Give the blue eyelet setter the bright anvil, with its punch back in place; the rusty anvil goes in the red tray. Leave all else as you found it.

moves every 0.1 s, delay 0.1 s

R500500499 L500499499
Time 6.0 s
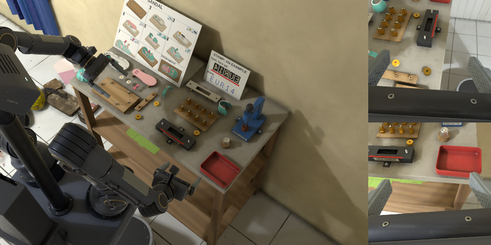C555 R498796404538556574588502453110e431701372 L435792496576550459448509415110e353712474

B499499495
B498497483
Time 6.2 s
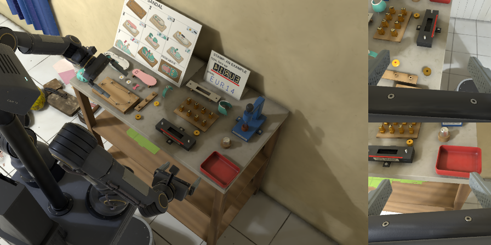C555 R499796404538556574588502452110e431701372 L435792496576550459448509415110e353712474

R499499499 B496495467
B493493453
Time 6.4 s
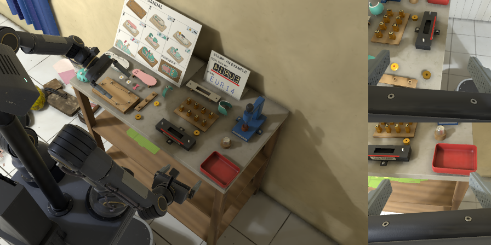C555 R499796400541556572586502450110e431701370 L439792494575550456446509417110e355712474

B491491442
B490489433
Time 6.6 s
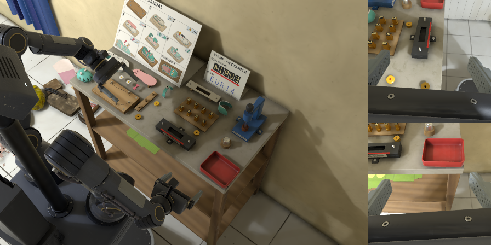C555 R500796390546556569582502443110e430701366 L447792488571550451439509421110e361712474

B490489428
B490489430
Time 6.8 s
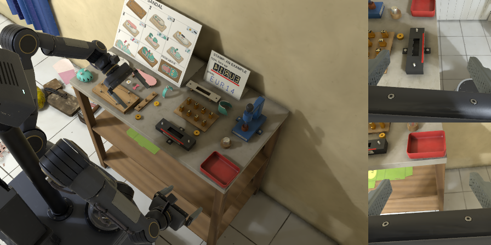C555 R500796376553556564576502435110e428701360 L458792479566550444432509428110e371712474

B491490437
B492492445
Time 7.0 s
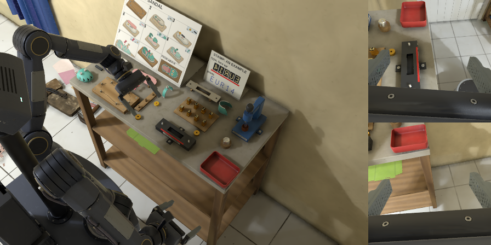C555 R499796362559556559569502428110e426701354 L467792469560550438425509435110e380712473

B494494458
L498500501 B496496474
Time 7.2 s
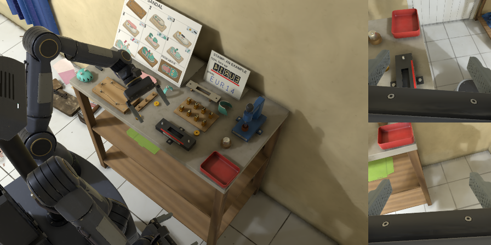C555 R498796352563556554564503423110e423701349 L474792461555551433420509441110e388712471

hold
hold
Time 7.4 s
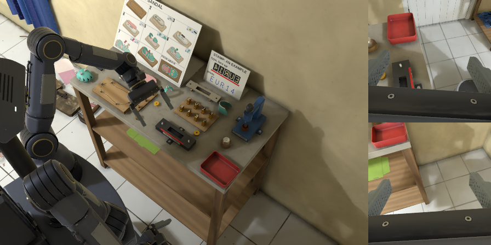C555 R496796348565556552561503421110e422701346 L476792458553551432418509443110e392712470

hold
hold
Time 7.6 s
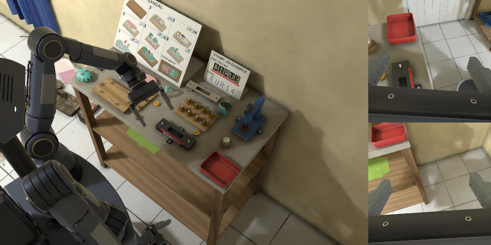C555 R496796348565556552561502421110e422701346 L476792458553550432418509443110e392712470

hold
R502500505500499500460 L502499500500499500460
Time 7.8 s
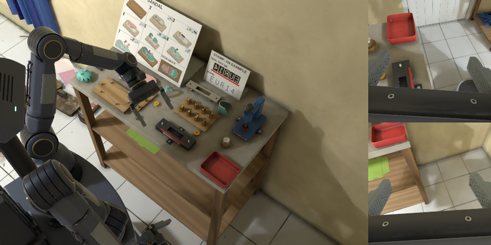C555 R496796348565556552561502421110e422701346 L476792458553550432418509443110e392712470

R506501512500499500460 L505499501500498500460
R512503522500497500460 L510499502500496500460
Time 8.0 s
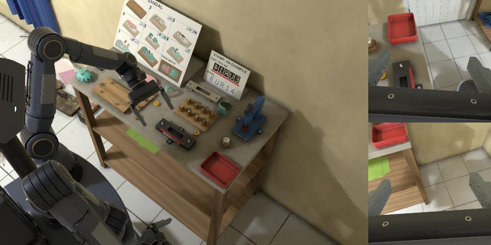C555 R497796350564556552562502421110e422701346 L476792458553550432419509442110e392712470

R518504533500496500500 L515499504500494501500
R522504541500495499500 L522498505500492501460
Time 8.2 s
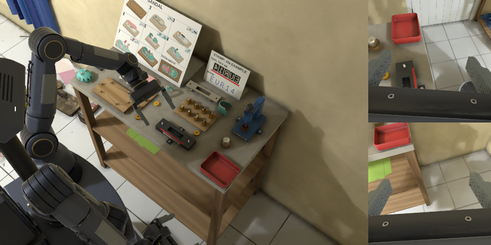C555 R501797355563556554564502423110e422701344 L479792459556551434421508440099e393712470

R523504545500495499500 L527498507500491501465
R524505547500495500500 L531497507499489501500
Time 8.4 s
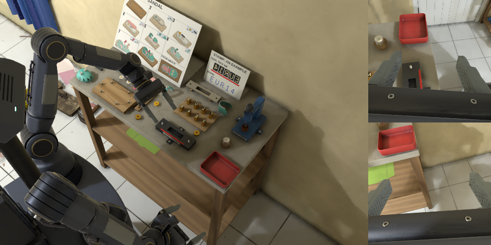C555 R506798364561556556567502425110e424701339 L484792460559551437424507435070e395712470

R525505548500494500460 L533498508499488501500
R525505548500494499460 L533497509500488501500
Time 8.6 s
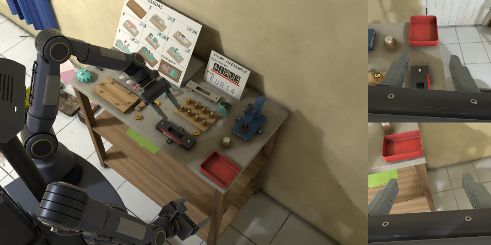C555 R511800374559557558569502428083e432701333 L491791462563551442430506429057e397713470

R525505548500494499500 L533497509500488501500
R524505548500495499500 L532497509499488501500
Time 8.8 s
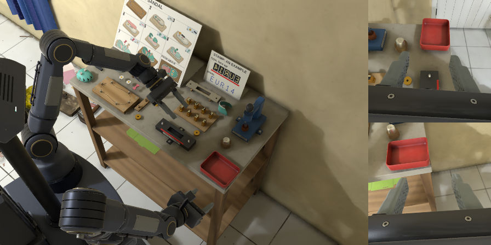C555 R516801384556556561572502431054e443701330 L498791464567552447436505423057e400714469

R525504548500495499500 L533498509499488501500
R524505548500494500500 L533498509500487501500
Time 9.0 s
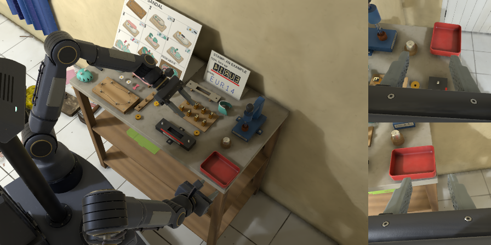C555 R522802395554556562575501434050e454703330 L506790466571552453443504418057e404715469

R525505547500494500500 L532497508500487501500
R525505547500494499500 L531497508500488501500
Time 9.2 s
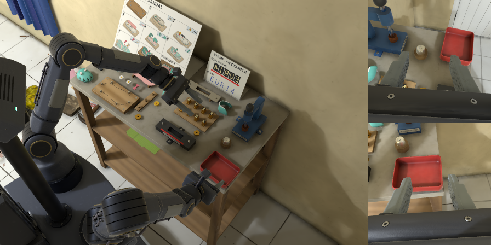C555 R527803405551557565578502437050e465705332 L513790468575553460451503413057e407716468

R525505548500494499500 L532497508500488501500
R525506548500494499500 L532498507500488501500
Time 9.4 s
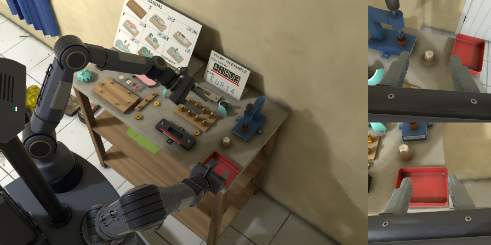C555 R533805415548557567581501441050e475708335 L520790469577553466458503409057e411717466

R525508548500494499500 L532498507499488501500
R525510547499495500500 L532498507499487501500
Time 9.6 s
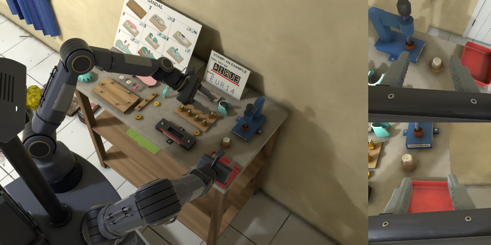C555 R538806425545557569583501444050e483711340 L527789471579554473466502406057e415718464

R525511547499495500500 L532498506500487501500
R524514547500494499500 L530498505500488501500
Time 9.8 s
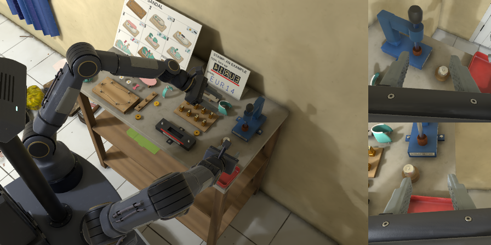C555 R543808435542557570585501447050e490716347 L534789472581555479475501403057e420720461

R522517545500494499500 L527499504500490501500
R519520540500495499500 L523499502500491500500
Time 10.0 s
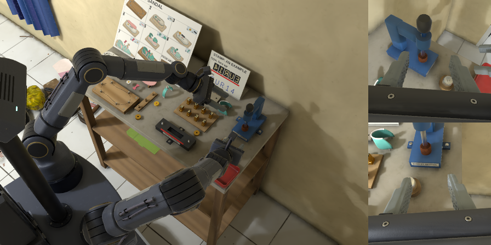C555 R548812445539557572588501452050e497721352 L541789473582556486483500401057e425722457

R516520533500495499500 L517498500500493500500
R511516524 L511498500500495500500
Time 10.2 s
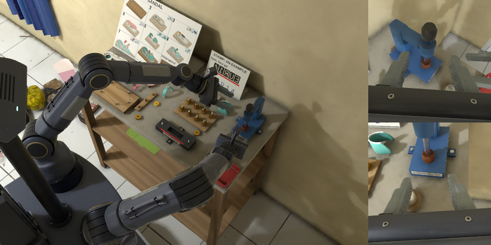C555 R552816453537557573589501455050e503728357 L545789473582556491489500401057e429724454

R507510513500498499500 L506499501500497500500
R502505506
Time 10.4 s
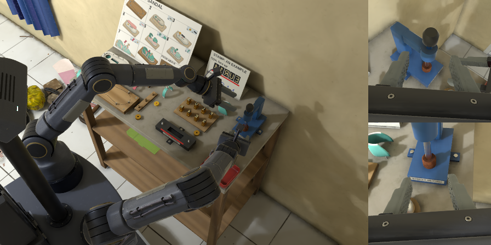C555 R554820458535557574590500457050e507734360 L548789474583556493492500400057e431725451

R501502501 L499499500
hold
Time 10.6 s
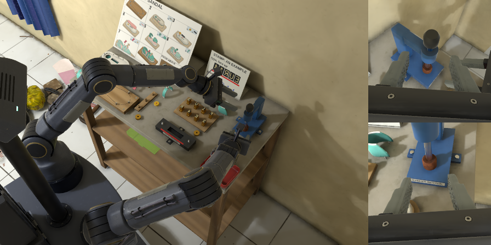C555 R555821458535557574591500458050e509736361 L548789474583556494493500400057e432726450

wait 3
R498498500 L497499499
hold
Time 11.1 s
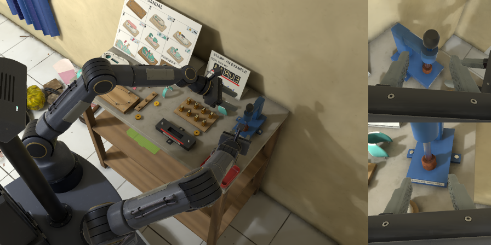C555 R555821458535557574590500457050e509736361 L548789474583556494493500400057e432726450

hold
hold
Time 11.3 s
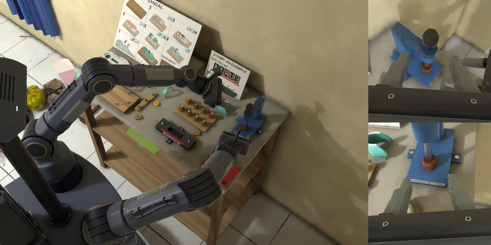C555 R555820458535557574590500457050e509735361 L548789473583556494493500400057e432726450

L504501500
L510504499
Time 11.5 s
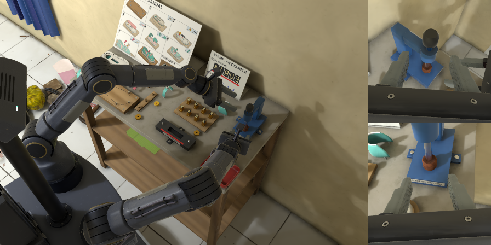C555 R555820458535557574590500457050e509735361 L548789473583556494493500400057e432726450

L518509498
L525511498
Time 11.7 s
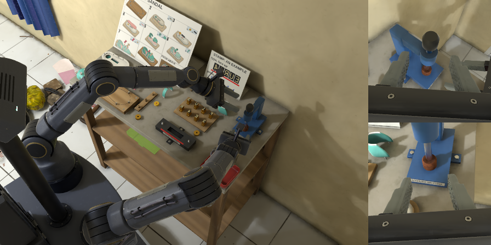C555 R555820458535557574590500457050e509735361 L551790473583556494492500400057e434728450

L525511499
L522509498
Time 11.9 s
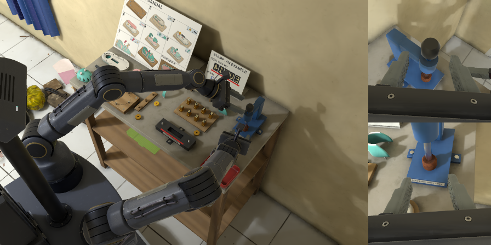C555 R555820458535557574590500457050e509735361 L557793473582556494492500400057e439733449

L517506499
L512505499
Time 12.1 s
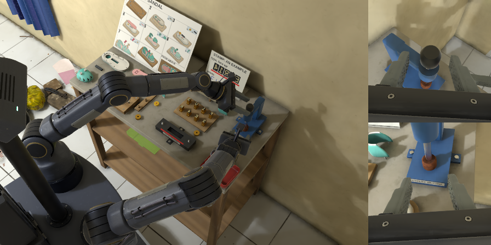C555 R555820458535557574590500457050e509735361 L562795472582556494492500400057e443738448

L505502500
hold
